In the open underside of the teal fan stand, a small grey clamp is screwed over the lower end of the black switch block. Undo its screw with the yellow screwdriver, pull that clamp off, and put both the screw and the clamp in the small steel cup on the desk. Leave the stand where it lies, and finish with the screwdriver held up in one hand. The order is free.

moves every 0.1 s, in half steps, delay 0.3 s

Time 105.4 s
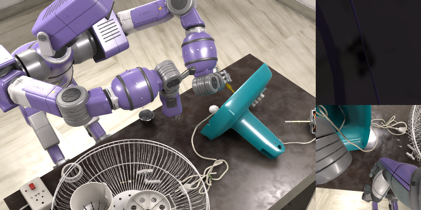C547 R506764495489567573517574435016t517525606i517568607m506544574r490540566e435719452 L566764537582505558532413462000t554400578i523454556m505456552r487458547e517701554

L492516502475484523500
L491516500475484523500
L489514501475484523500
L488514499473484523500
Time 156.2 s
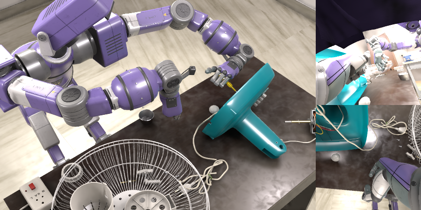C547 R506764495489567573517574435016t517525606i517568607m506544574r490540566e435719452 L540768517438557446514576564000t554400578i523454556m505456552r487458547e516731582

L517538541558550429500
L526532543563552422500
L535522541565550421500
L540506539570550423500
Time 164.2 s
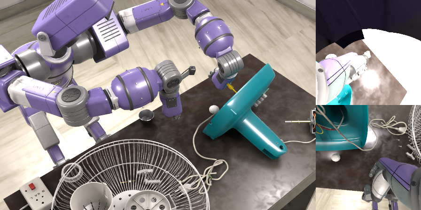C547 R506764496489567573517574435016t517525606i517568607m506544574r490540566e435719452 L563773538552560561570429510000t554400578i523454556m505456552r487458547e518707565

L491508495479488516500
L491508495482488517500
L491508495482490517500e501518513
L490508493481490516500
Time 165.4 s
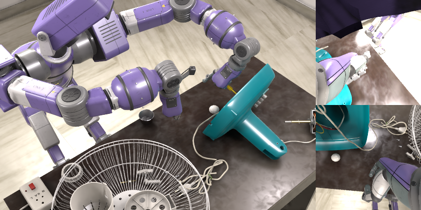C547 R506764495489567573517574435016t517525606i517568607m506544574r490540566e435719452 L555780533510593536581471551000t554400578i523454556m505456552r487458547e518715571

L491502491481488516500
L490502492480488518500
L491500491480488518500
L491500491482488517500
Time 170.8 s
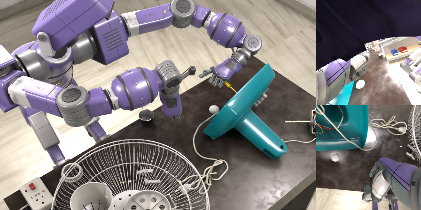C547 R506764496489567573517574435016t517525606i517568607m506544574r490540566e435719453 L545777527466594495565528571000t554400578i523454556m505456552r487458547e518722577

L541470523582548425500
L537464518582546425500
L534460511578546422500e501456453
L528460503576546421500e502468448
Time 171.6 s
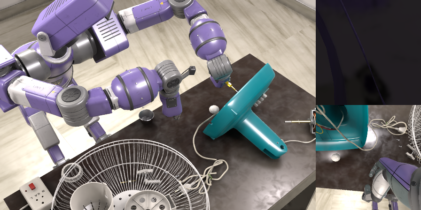C547 R506764496489567573517574435016t517525606i517568607m506544574r490540566e435719453 L565765539578518560540412474000t554400578i523454556m505456552r487458547e518704560

L497484484541524455500
L495490489526516470500
L497496495513508485500
hold
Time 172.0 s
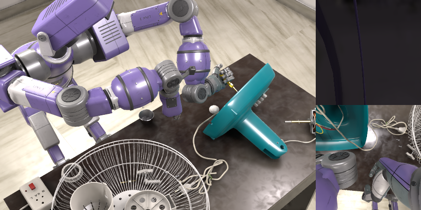C547 R506764495489567573517574435016t517525606i517568607m506544574r490540566e435719453 L567756534583452528481429433000t554400578i523454556m505456552r487458547e518704542

L500500500
hold
hold
hold
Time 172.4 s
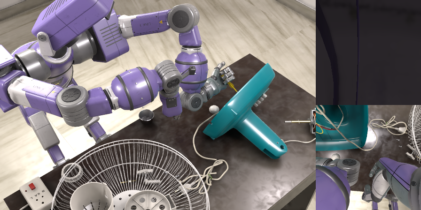C547 R506764495489567573517574435016t517525606i517568607m506544574r490540566e435719452 L567755533580445522474434429000t554400578i523454556m505456552r487458547e518705539

hold
L499502498
hold
L501502497
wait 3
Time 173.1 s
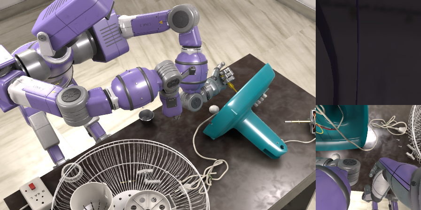C547 R506764495489567573517574435016t517525606i517568607m506544574r490540566e435719452 L567755533580445522474434429000t554400578i523454556m505456552r487458547e518705539

hold
L501502502
L503502501496498502500
L503502501
L500502500495498504500
L501504502495498504500
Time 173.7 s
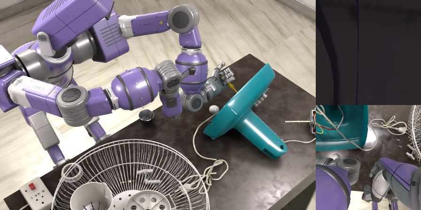C547 R506764495489567573517574435016t517525606i517568607m506544574r490540566e435719452 L567756533581446524475433430000t554400578i523454556m505456552r487458547e518705539

L501502502495496504500
L501502502495496504500
L502502499
L502502499498500501500
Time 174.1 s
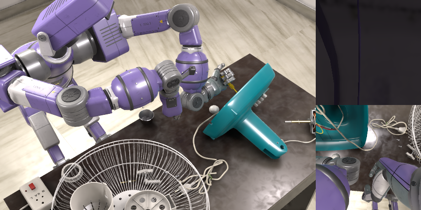C547 R506764495489567573517574435016t517525606i517568607m506544574r490540566e435719452 L567756533582449527478430432000t554400578i523454556m505456552r487458547e518705540

L502502499498500501500
L500500500
hold
hold
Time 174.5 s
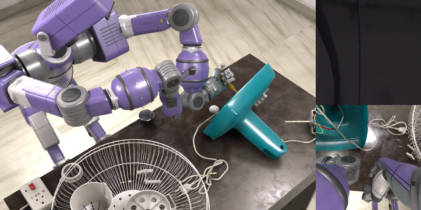C547 R506764496489567573517574435016t517525606i517568607m506544574r490540566e435719452 L568757533582450528480429433000t554400578i523454556m505456552r487458547e518705540

L503502501496496511500
L506504504490492522500
L505506506482484533500
L506510508475480540500
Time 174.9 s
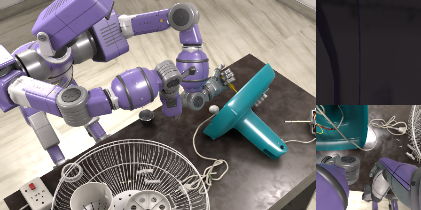C547 R506764495489567573517574435016t517525606i517568607m506544574r490540566e435719452 L568757533584455531485426434000t554400578i523454556m505456552r487458547e518705541

L504514509473478541500
L500516509471476542500
L494518507468476539500
L493522508463476535500
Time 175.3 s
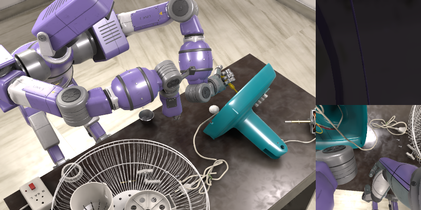C547 R506764495489567573517574435016t517525606i517568607m506544574r490540566e435719452 L569760535587483546512417446000t554400578i523454556m505456552r487458547e518702549

L490524507462476533500
L489522505461478536500
L487522501461478536500
L487522500461478536500
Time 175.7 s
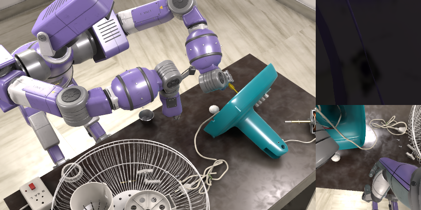C547 R506764495489567573517574435016t517525606i517568607m506544574r490540566e435719452 L567767538575523562546414476000t554400578i523454556m505456552r487458547e518703557

L486522498462478533500
L485522496461478534500
L484520494461478534500
L483518492461478534500
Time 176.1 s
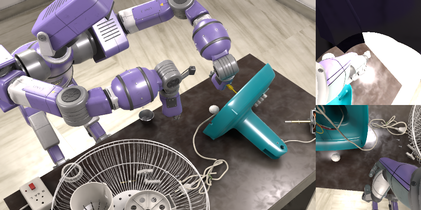C547 R506764495490567573517574435016t517525606i517568607m506544574r490540566e435719452 L563772538558553562565424504000t554400578i523454556m505456552r487458547e518707565

L482516491461478534500
L482514489461478534500
L481512487461478534500
L482510484461478534500
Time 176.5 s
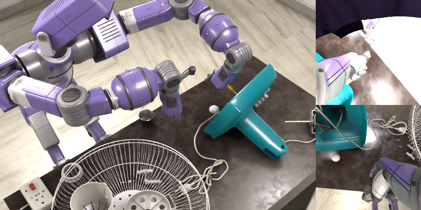C547 R506764495489567573517574435016t517525606i517568607m506544574r490540566e435719452 L558778535528584547579452538000t554400578i523454556m505456552r487458547e518712570

L482508484461478534500
L481506482461478534500
L481500482461478534500
L482496480463476535500
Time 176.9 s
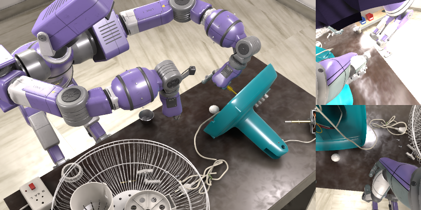C547 R506764495490567573517574435016t517525606i517568607m506544574r490540566e435719452 L553781531498597523579487560000t554400578i523454556m505456552r487458548e518717573

L484492479464476537500
L484490479464476537500
L486488480464476537500
L488486479464474537500
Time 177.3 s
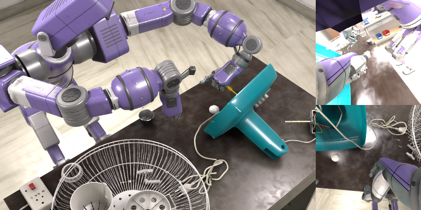C547 R506764495490567573517574435016t517525606i517568607m506544574r490540566e435719452 L548780526474597499569519570000t554400578i523454556m505456552r487458548e519722574

L490484478464474537500
L491480480463474535500
L493478479464472537500
L495476480464472537500
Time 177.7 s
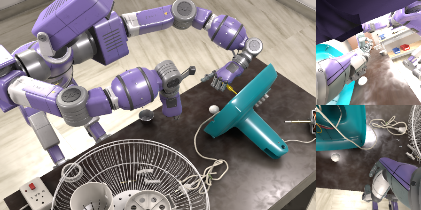C547 R506764495490567573517574435016t517525606i517568607m506544574r490540566e435719452 L545777520452582469546553571000t554400578i523454556m505456552r487458548e519727575

L498474481467472537500
L501474482468472537500
L504476485474476530500
L504482489481482522500
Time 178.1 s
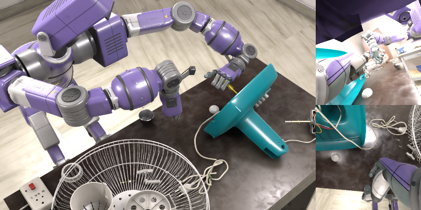C547 R506764495489567573517574435016t517525606i517568607m506544574r490540566e435719452 L543770514441552438510580559000t554400578i523454556m505456552r487458548e517731578

L502490495491490513500
hold
hold
hold
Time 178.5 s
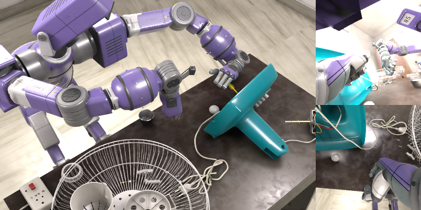C547 R506764495489567573517574435016t517525606i517568607m506544574r490540566e435719452 L544766512442537427492587550000t554400578i523454556m505456552r488458548e516733581

L499502503506504495500
L498504505513508490500
L498504505516510488500
L499504507516512488500
L501504506516512488500
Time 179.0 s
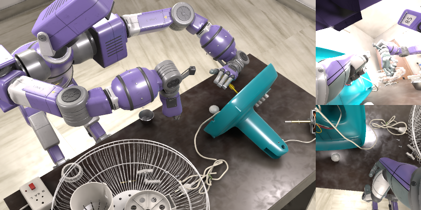C547 R506764495489567573517574435016t517525606i517568607m506544574r490540566e435719452 L543767512441540430496585552000t554400578i523454556m505456552r488458548e517733581

L501504506516510488500
L496498506510506493500
L493494508
L491496509503502497500
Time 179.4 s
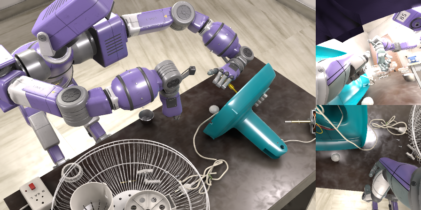C547 R506764495489567573517574435016t517525606i517568607m506544574r490540566e435719452 L543768514439554442509577563000t554400578i523454556m505456552r488458548e517731579

L492500510505506491500
L497512517516518477500
L503524525531530462500
L511534533546542443500e507478477
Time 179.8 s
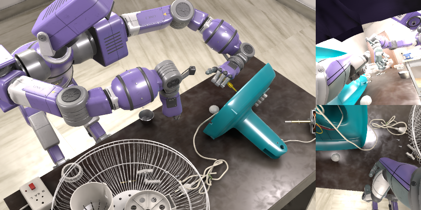C547 R506764496489567573517574435016t517525606i517568607m506544574r490540566e435719452 L541768516439558445513575565000t554400578i523454556m505456552r487458547e516730582

L518538538558550429500
L526532541563550422500
L533522542566550419500
L538506540568548424500
